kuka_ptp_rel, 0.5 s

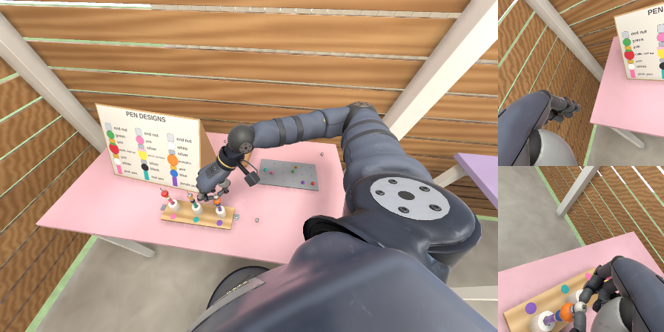R joints 69 56 -82 128 81 -53 -11, 379 -94 148, 1 0 -100, 17 99 0, 4, tips 17 33 106, 18 59 108, 7 44 69, -10 41 61, -22 40 55. L joints 102 76 -60 116 87 -98 38, 445 354 442, 0 0 -100, -100 0 0, 96, tips 15 12 123, 21 -106 124, 4 -106 125, -13 -107 122, -28 -104 102. Torso joints 721. Base. Head -34 52. Camera 113 -42 625, 51 -35 -79, -56 -83 0

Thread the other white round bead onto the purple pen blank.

R: PTP_REL {A1 -0.24, A2 -0.08, A3 -0.13, A4 -0.06, A5 -0.33, A6 0.16, A7 0.04}
R: GRIP(2.3)
R: SET_thumb({thumb_x 0.1, thumb_y -1.0, thumb_z 0.8})
R: SET_index({index_x -0.2, index_y 2.7, index_z 1.1})
